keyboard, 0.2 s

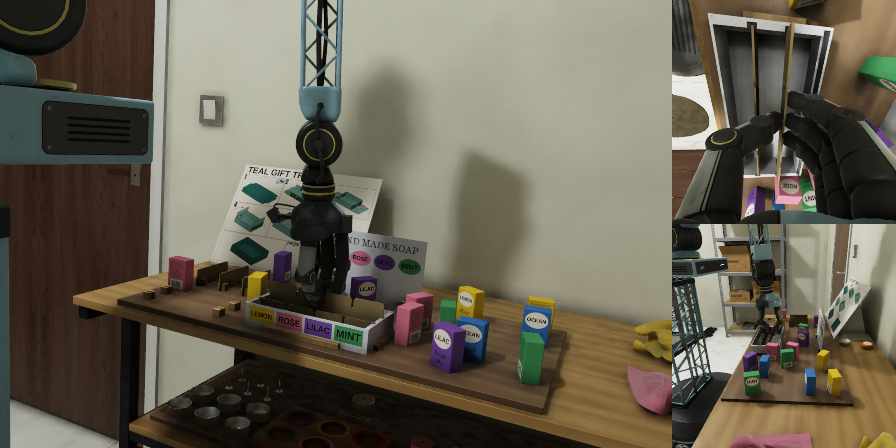R -12 295 1064, 6 99 8, 41 -10 91, 0, tips 0 -12 175, 30 9 177, 0 9 178, -30 8 178. Base. Camera 1155, 1 15 99, 100 -8 0

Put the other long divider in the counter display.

> f12
